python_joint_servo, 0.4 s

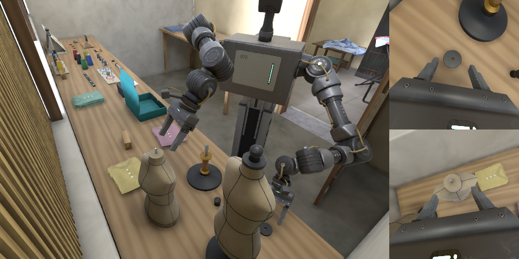R joints 119 -10 -131 58 -71 14 7, 719 -104 1135, 48 -30 -82, -53 -85 0, 79. L joints 42 38 -49 100 -62 -56 -70, 602 265 830, 58 -2 -81, -3 -100 0, 72. Torso joints 752. Camera 1174 239 1582, -72 -38 -58, -49 87 2
right.servo_j([2.078, -0.176, -2.292, 1.006, -1.231, 0.249, 0.122])
right.gripper.move(0.079)
left.servo_j([0.736, 0.661, -0.860, 1.742, -1.089, -0.977, -1.215])
left.gripper.move(0.072)
torso.move(0.752)

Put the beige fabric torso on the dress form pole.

right.servo_j([2.038, -0.182, -2.317, 0.959, -1.208, 0.244, 0.102])
right.gripper.move(0.073)
left.servo_j([0.736, 0.661, -0.860, 1.741, -1.088, -0.976, -1.216])
